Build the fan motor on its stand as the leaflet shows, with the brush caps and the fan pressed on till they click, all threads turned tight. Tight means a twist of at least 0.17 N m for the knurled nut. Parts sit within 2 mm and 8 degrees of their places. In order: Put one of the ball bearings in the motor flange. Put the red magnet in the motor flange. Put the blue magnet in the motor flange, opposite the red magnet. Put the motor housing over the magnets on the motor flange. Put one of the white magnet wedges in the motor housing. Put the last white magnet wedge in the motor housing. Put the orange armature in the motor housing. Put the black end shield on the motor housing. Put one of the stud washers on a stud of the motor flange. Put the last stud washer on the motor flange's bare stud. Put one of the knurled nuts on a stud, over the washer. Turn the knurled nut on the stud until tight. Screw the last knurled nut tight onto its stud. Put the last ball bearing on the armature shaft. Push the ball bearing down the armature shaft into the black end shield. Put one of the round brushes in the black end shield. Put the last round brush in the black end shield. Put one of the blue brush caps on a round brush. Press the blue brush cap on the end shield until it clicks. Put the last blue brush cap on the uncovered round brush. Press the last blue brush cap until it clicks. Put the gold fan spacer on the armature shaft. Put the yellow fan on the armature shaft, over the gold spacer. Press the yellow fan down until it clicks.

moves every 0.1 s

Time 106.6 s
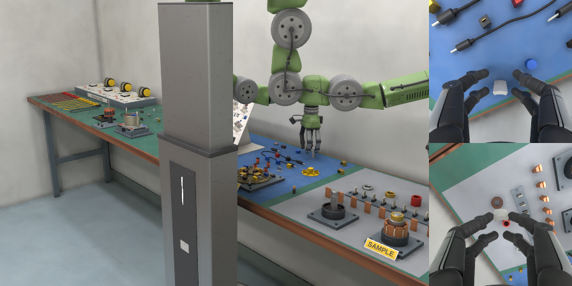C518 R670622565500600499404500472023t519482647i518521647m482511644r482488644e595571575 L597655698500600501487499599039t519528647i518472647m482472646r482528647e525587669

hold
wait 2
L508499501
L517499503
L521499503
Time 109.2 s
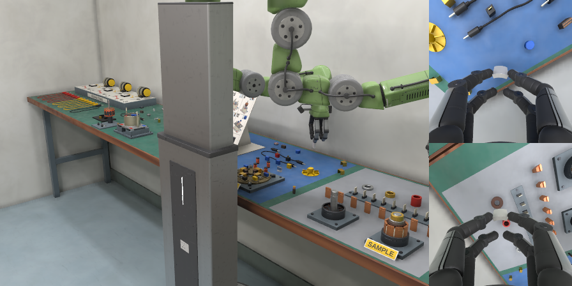C518 R671622566500600499404500472023t519480647i518520647m482511644r482488644e594571575 L605641694501600501495499600023t519519647i518480647m482486645r482513645e530581669

L483475450499527500500i500510496m500502499r500498499
L481482445499532501500t500493498i500511496e481503480
L482484444499535501500m500502499r500498499e483504481
L483484444499537501500i500510497
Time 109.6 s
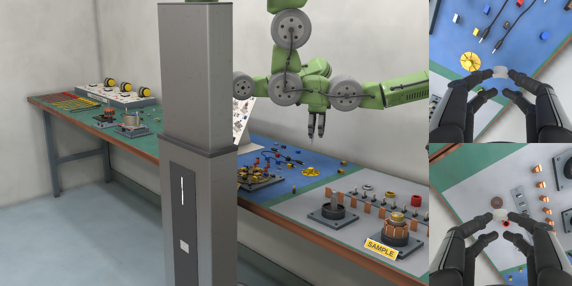C518 R670622565500600499404500472023t519480647i518520647m482511644r482488644e595572575 L598632672501600501538499592023t519519647i518480647m482488644r482511644e522582661

L483484443499537501500
L484484444499534501500
L485484447499531501500
L489487457500525501500
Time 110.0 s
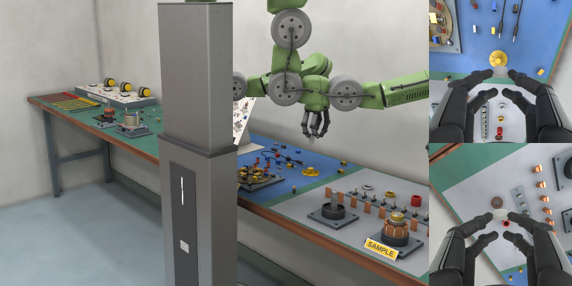C518 R670622565500600499404500472023t519480647i518520647m482511644r482488644e595572575 L593626652501600500574499567023t519519647i518480647m482489644r482511644e517581655

L492491470500519500500
L495495484499511500500t500494498i500509498m500499501r500501501
Lt500495498i500506498m500497501r500503501
Li500507498
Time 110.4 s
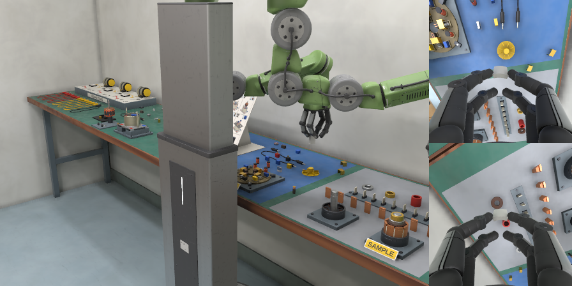C518 R670622565500600499404500472023t519480647i518520647m482511644r482488644e595572575 L590623641501600500587499549023t519519647i518480647m482488645r482512644e516580653

L499500500
Lt500495499
B499502500
B498506500
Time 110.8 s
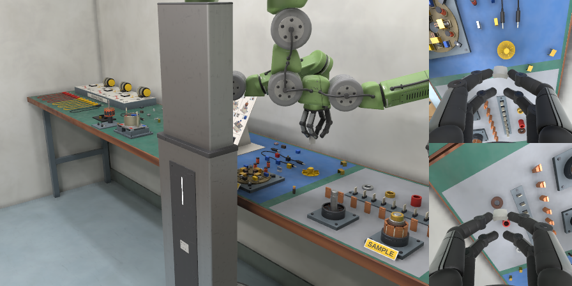C518 R670623565500600499404500472023t519480647i518520647m482511644r482488644e594572575 L590623641501600500587500549023t519519647i518480647m482486645r482513645e516580653

B496511500
B495516500
B493521500
B491526500
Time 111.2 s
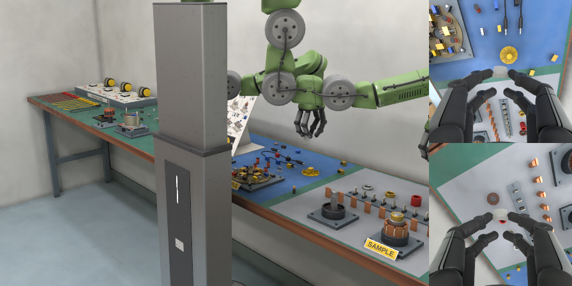C518 R665623569500600500404500472023t519480647i518520647m482511644r482488644e589572579 L585623645501600500587500549023t519519647i518480647m482486645r482513645e510580656

B489530500
B488534500
B487537500
B486541500
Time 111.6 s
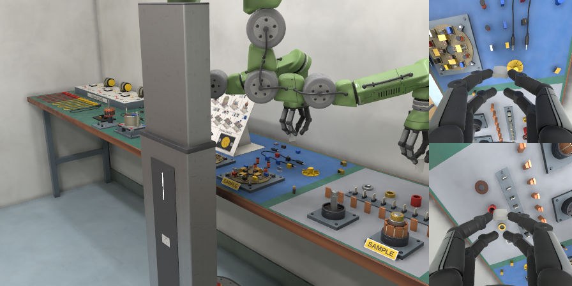C518 R652623576500600500404500472023t519480647i518520647m482511644r482488644e576572586 L572623652501600500587500549023t519519647i518480647m482486645r482513645e497580664

B485545500
B483549500
B482553500
B481557500
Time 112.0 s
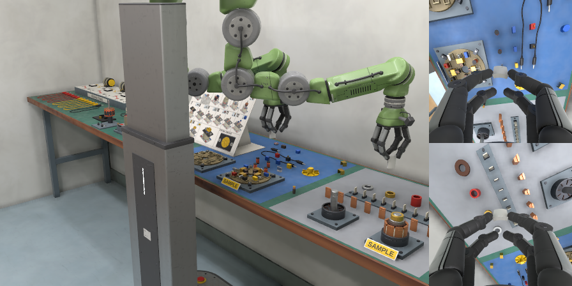C518 R634623588500600499404500472023t519480647i518520647m482511644r482488644e558572597 L554623663501600500587500549023t519519647i518480647m482486645r482513645e479580675

B480559500
B479562500
B478564500
B477566500
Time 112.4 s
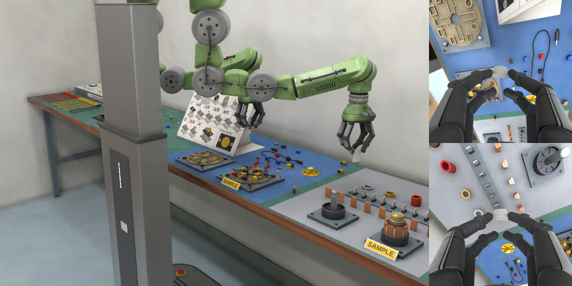C518 R611623602500600499404500472023t519480647i518520647m482511644r482488644e535572612 L531623678501600500587500549023t519519647i518480647m482486645r482513645e456580689

B476568500
B476570500
B476571500
B475572500
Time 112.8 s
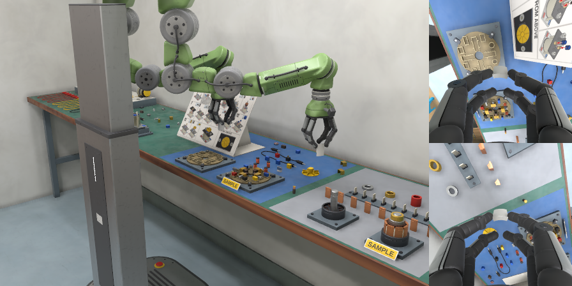C518 R584622618500600499404500472023t519480647i518520647m482511644r482488644e508572628 L504623694501600500587500549023t519519647i518480647m482486645r482513645e430580705

B475573500
B475574499
B475574500
B474573500
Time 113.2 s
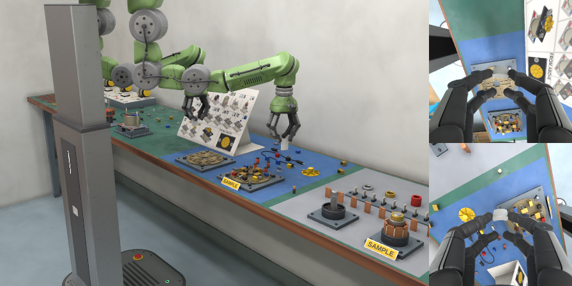C518 R556623635500600499404500472023t519480647i518520647m482511644r482488644e480572645 L476623711501600500587500549023t519519647i518480647m482486645r482513645e402580722

B475573500
B475572500
B476571500
B476570500
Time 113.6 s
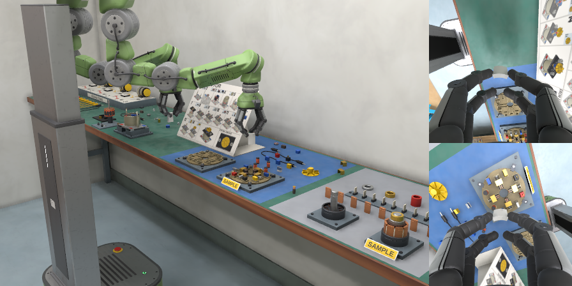C518 R532622650500600499404500472023t519480647i518520647m482511644r482488644e453572662 L452623725501600500587500549023t519519647i518480647m482486645r482513645e374580739

B477568500
B477566500
B478564500
B479562500
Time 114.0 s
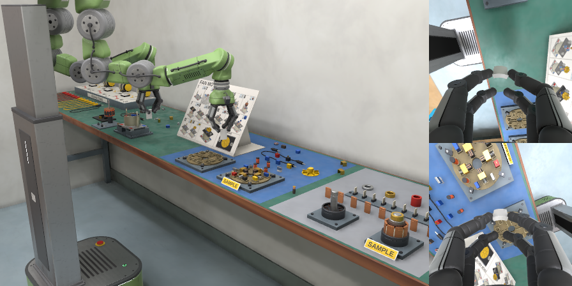C518 R506622665500600499404500472023t519480647i518520647m482511644r482488644e428572677 L426623741501600500587500549023t519519647i518480647m482486645r482513645e349580754

B480559500
B481556500
B482552500
B483549500
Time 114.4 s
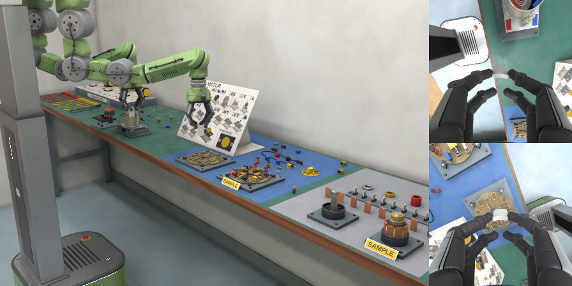C518 R482622681500600499404500472023t519480647i518520647m482511644r482488644e406572690 L402623756501600500587499549023t519519647i518480647m482486645r482513645e328580768

B484546500
B485542500
B487538500
B489533500
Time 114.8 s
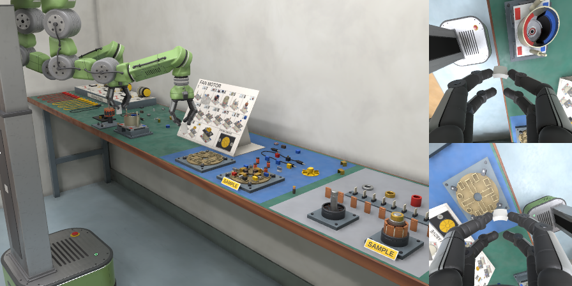C518 R465622690500600499404500472023t519480647i518520647m482511644r482488644e390572700 L385623766501600500587499549023t519519647i518480647m482486645r482513645e311580777

B490529500
B491525500
B493521500
B495515500
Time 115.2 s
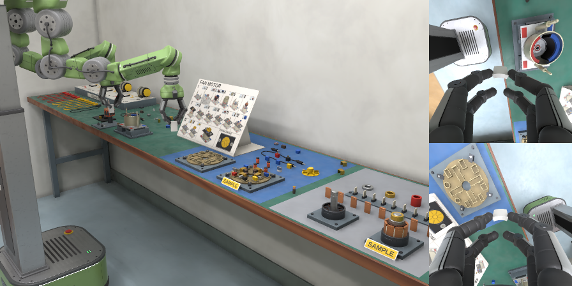C518 R456622696500600499404500472023t519480647i518520647m482511644r482488644e380572706 L376623772501600500587500549023t519519647i518480647m482486645r482513645e302580784

B496511500
B498506500
hold
hold
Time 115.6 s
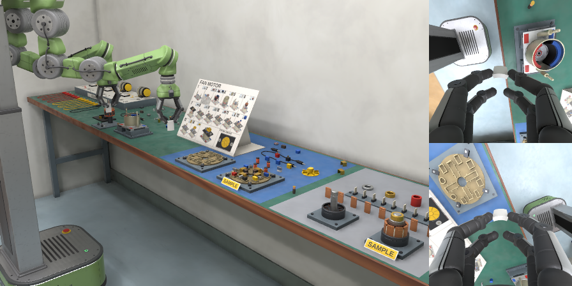C518 R453622698500600499404500472023t519480647i518520647m482511644r482488644e377572708 L373623774501600500587499549023t519519647i518480647m482486645r482513645e299580785

L508497511500497500500
L516494524500493500500
L525493538500489500500
L530494546500488499500
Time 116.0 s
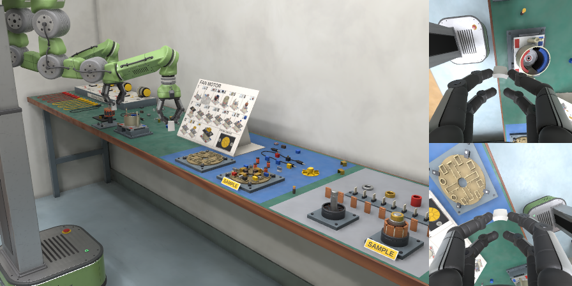C518 R453622698500600500404500472023t519480647i518520647m482511644r482488644e377572708 L380621783500600500583500556023t519519647i518480647m482486645r482513645e305578787

L533499549500489499500
L531507544501491499500
L519516528501494499500t500494498i500508498m500501500r500499500
L506521511t500493498i500509498m500502500r500498500
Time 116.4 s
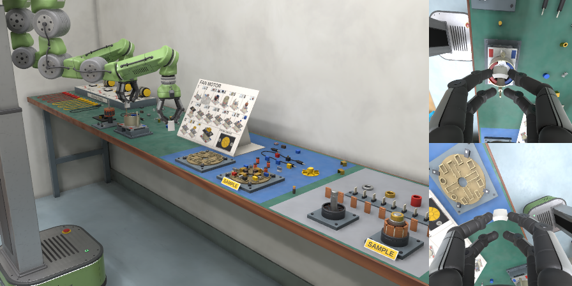C518 R453623698500600499404500472023t519480647i518520647m482511644r482488644e377572708 L392624800500600499575500567023t519519647i518480647m482486645r482513645e316577793

L499515502t500492497i500510497m500502499r500497499
Lm500502499
Lt500494498i500509498m500500499r500500499
Lt500496498i500507498m500497501r500503501
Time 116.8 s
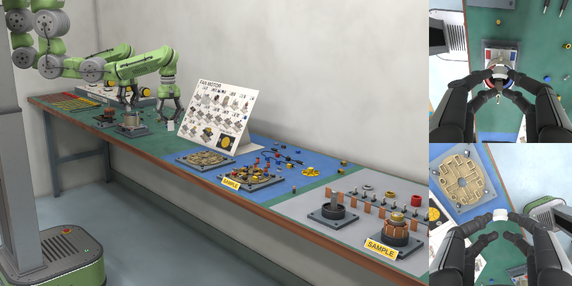C518 R453622698500600499404500472023t519480647i518520647m482511644r482488644e377572708 L392628800501600500574499567023t519518647i518479647m482488644r482511644e315579793

L499501500
Rt500507498i500490497 L499503499m500498501
L498506498t500495499
L498507499
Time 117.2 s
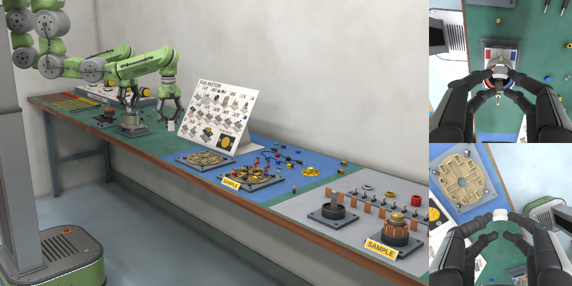C518 R453623698500600499404500472023t519480647i518520647m482511644r482488644e377572708 L392629800501600500574499567023t519519646i518479647m482485645r482514645e315580793

L498506500
L498504501
L498503501
L498504501
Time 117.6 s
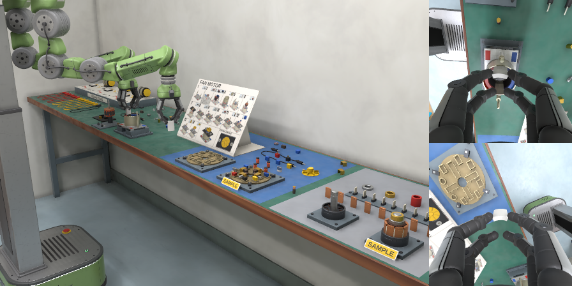C518 R453622698500600499404500472023t519480647i518520647m482511644r482488644e377572708 L392632800501600500574499567023t519519647i518479647m482485645r482514645e315581793

L498504500
hold
L499500500
hold
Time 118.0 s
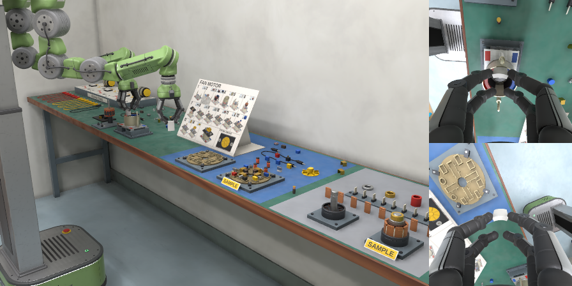C518 R453622698500600499404500472023t519480647i518520647m482511644r482488644e377572708 L392633800501600500574499567023t519519647i518479647m482485645r482514645e314581793

hold
L499504500
L498509500
L498510500
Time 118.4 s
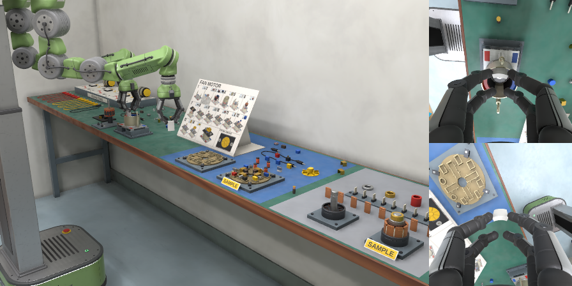C518 R453622698500600499404500472023t519480647i518520647m482511644r482488644e377572708 L392635800501600500574499567023t519519647i518479647m482485645r482514645e314582793

L498508500
L499504500
hold
hold
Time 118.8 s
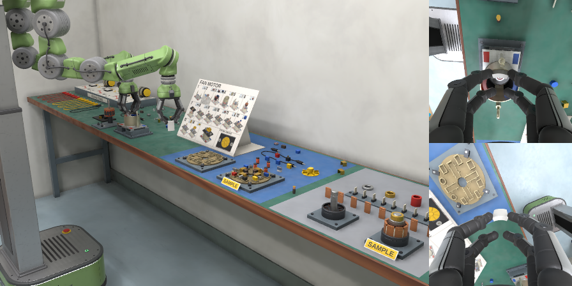C518 R453622698500600499404500472023t519480647i518520647m482511644r482488644e377572708 L392637800501600500574499567023t519519647i518479647m482485645r482514645e314583793

Lt500496499i500505499
Lt500499500i500502500
Lt500501500i500499500
Lt500501500i500498500m500498500r500502500
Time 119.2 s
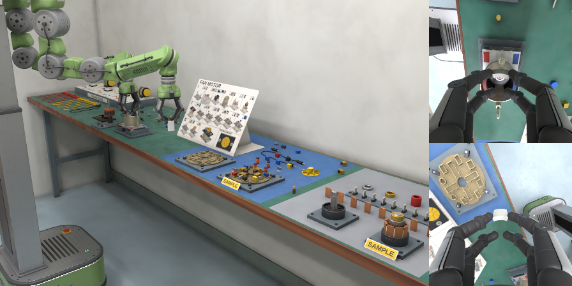C518 R453622698500600499404500472023t519480647i518520647m482511644r482488644e377572708 L392637800501600500574499567024t519520647i518479647m482485645r482514645e314583793

Lt500501499i500497500m500497500r500503500
Lt500502499i500497500m500496500r500503500
Lt500504500i500495500m500496500r500504500
Lt500503500i500494500
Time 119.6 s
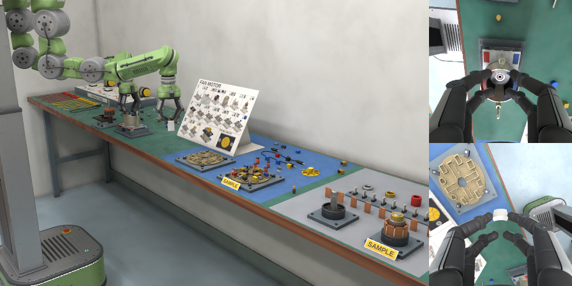C518 R453622698500600499404500472023t519480647i518520647m482511644r482488644e377572708 L392638800501600500574499567028t519522646i518478647m482482645r482517645e314583793

hold
Li500496501
hold
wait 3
L498498500
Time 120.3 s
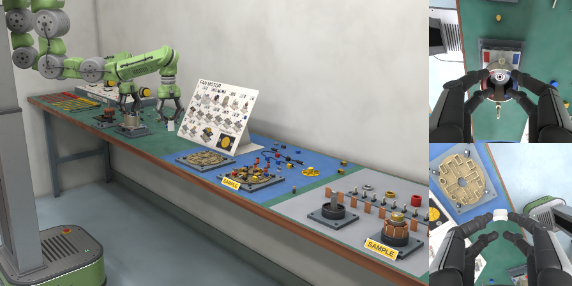C518 R453622698500600499404500472023t519480647i518520647m482511644r482488644e377572708 L392637800501600500574499567035t519525647i518473647m482480645r482519645e314583793

L499497500t500497500i500503500m500499502r500501502
L500497499t500495500i500507499m500502501r500498501
L501498498t500495500m500503501
L501499496500501500500t500495500i500506499m500504500r500496500
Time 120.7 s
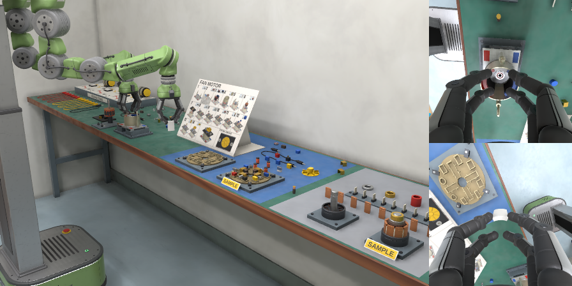C518 R453622698500600499404500472023t519480647i518520647m482511644r482488644e377572708 L392637800501600500574499567026t519520647i518478647m482481646r482518646e315583793

L502499496t500495500i500505500m500504500r500496500
L503499496500502500500t500495500i500505500m500505500r500496500
L503499495t500495500i500505500r500496500
L502499495500501500500t500495500i500505500m500505500r500496500
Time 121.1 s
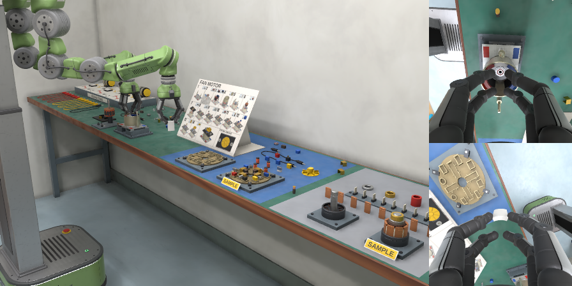C518 R453622698500600499404500472023t519480647i518520647m482511644r482488644e377572708 L394637797501600500576500565013t519513647i518484647m482486646r482513646e316582792

L501499496500501500500t500495500i500505500m500505500r500496500
L501499497t500495500i500505500m500505500r500496500
L500500498500501499500t500495500i500505500m500505500r500496500
L499503499t500495500i500505500m500505500r500496500
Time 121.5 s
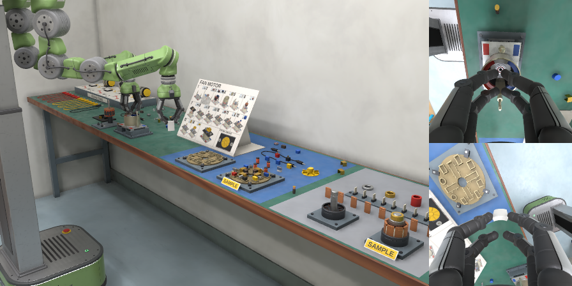C518 R453622698500600499404500472023t519480647i518520647m482511644r482488644e377572708 L395637796501600500577499564001t519507647i518490647m482492647r482509646e317582792

L499507500i500505500m500504500r500496500
L499509500i500505500m500503500r500496500
L499510501t500497498i500505498m500505498r500496498
L499509500t500495498i500506497m500507497r500494497
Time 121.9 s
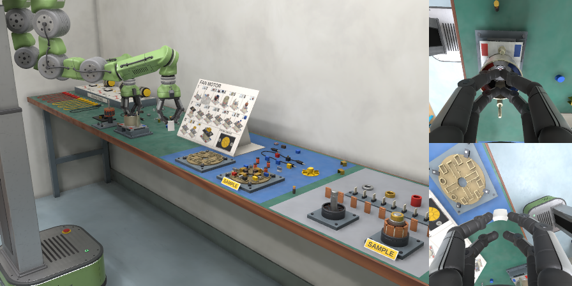C518 R453622698500600499404500472023t519480647i518520647m482511644r482488644e377572708 L395641796501600500577499564000t519505647i518493647m482494647r482507647e317583792

L498508500
L498505500
L497503501
L497502501
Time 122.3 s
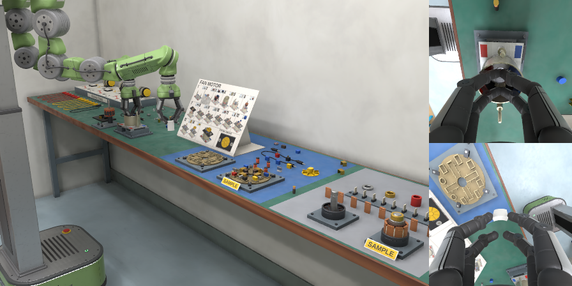C518 R453622698500600499404500472023t519480647i518520647m482511644r482488644e377572708 L394642797502600500577499564000t519505647i518492647m482495647r482506646e316584792

L497502502m500505498
L496501502r500496498
L496501502i500505498
Lt500497498
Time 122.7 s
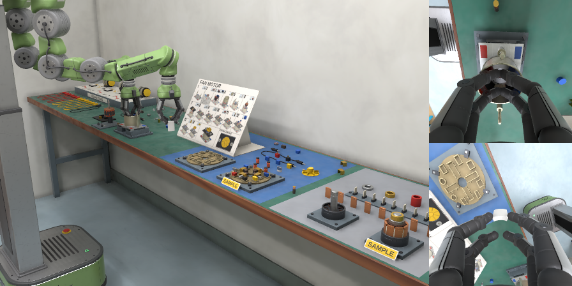C518 R453623698500600499404500472023t519480647i518520647m482511644r482488644e377572708 L394643797501600500577499564000t519505647i518493647m482494647r482507646e316584792

Li500504498
hold
hold
L497501501m500504497r500496498
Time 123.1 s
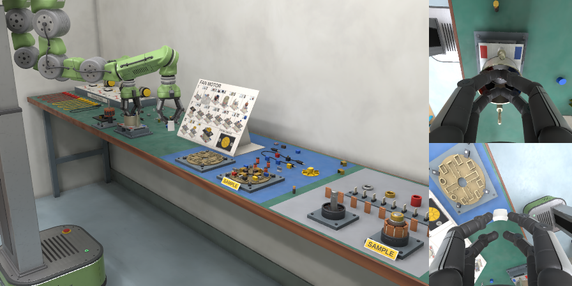C518 R453622698500600499404500472023t519480647i518520647m482511644r482488644e377572708 L394643797501600500577499564000t519505646i518493646m482494647r482507646e316584792

Lt500497498
L498501499i500503498
L500499498m500505498
L500491498t500499499i500501499m500502499r500499499
L499481499t500503500i500497500m500497500r500503500
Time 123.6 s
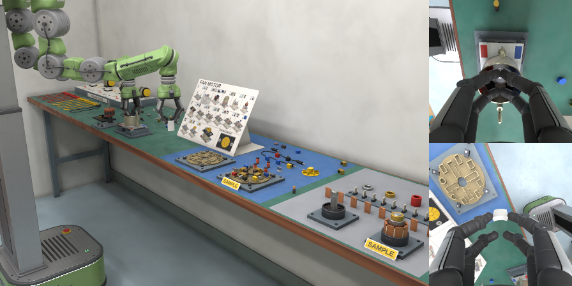C518 R453622698500600499404500472023t519480647i518520647m482511644r482488644e377572708 L394642797501600500577499564000t519506646i518493646m482494646r482507646e316584792

L499478499t500507501i500495501m500494501r500506501
L499480500m500494501
L499488500
Lt500501500i500499500m500499500r500501500
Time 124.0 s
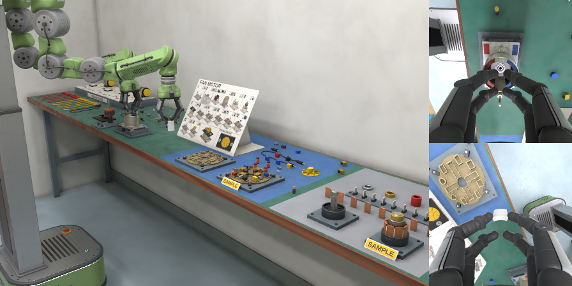C518 R453622698500600499404500472023t519480647i518520647m482511644r482488644e377572708 L395634796501600500577499564007t519512647i518488647m482489647r482512646e317581792

hold
hold
R492498512500499500500 L497488502500498500500t500502500i500497500m500497500r500503500
R485498526500497500500 L493477507500495500500t500506500i500494500m500494500r500506500
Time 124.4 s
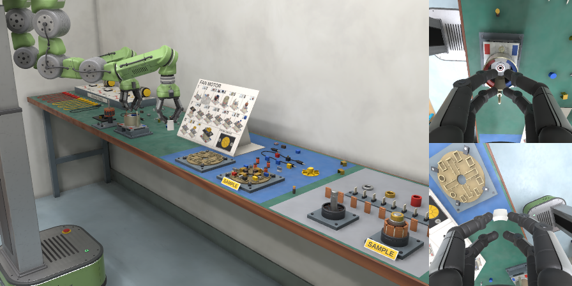C518 R451622701500600500404500471023t519480647i518520647m482511644r482488644e376572708 L394631797501600500575499566011t519514647i518487647m482487647r482513646e317580792

R478497541500496500500 L482477521500492500500
R473497551500495500500 L470486535500490500500
R470497556500494500500 L464492544500487500500e476505513
R470497556500494500500 L463495546500486501500e478506512
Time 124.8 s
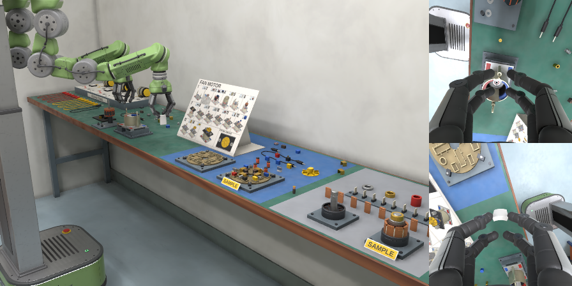C518 R440621722501600499407500464023t519480647i518520647m482511644r482488644e366574715 L382625812502600500564499577020t519518647i518482647m482482647r482518646e309579795

R471498556501493500500e482508513 L464496546500486501500e478503511
R472498556501492501500e485508512 L465497545500486500500
R472498555501492501500 L465497545500485500500
R471497555500492500500 L465497545500486501500
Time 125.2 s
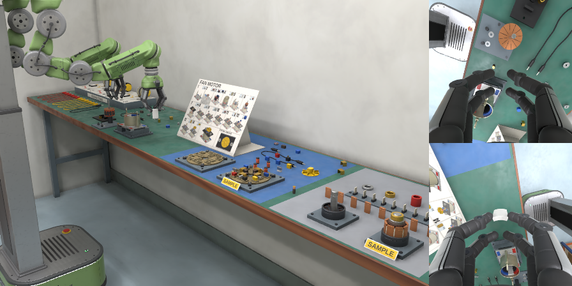C518 R429621745500600499411500454023t519480647i518520647m482511644r482488644e359577720 L368624831502600500546500589020t519518647i518482647m482482647r482518646e299580799

R470498556501492500500 L464497544500487501500
R470498556501492501500 L466498541501489501500
R469498554501493501500 L474498533501491500500
R467498552501493501500 L482499522501493500500
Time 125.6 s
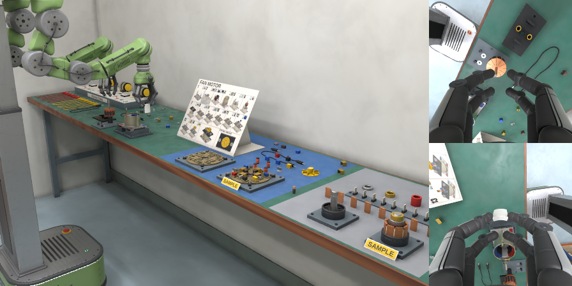C518 R416620769500600499417500444023t519480647i518520647m482511644r482488644e355577725 L355623846502600500533500595020t519518647i518482647m482482647r482518646e294580803

R465499551501494500500 L490499511
R463500550501495500500e495500515
R463504547501496500500e496500516 L499499499500500501500
R467510542501496501500
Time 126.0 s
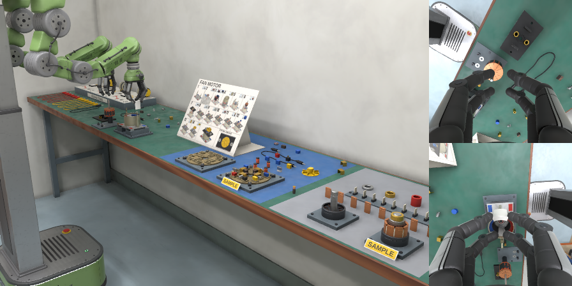C518 R402621787501600499421500439023t519480647i518520647m482511644r482488644e353577731 L354623848501600500531500595020t519518647i518482647m482482647r482518646e293580803

R479518526
R492522510
R499515501
hold
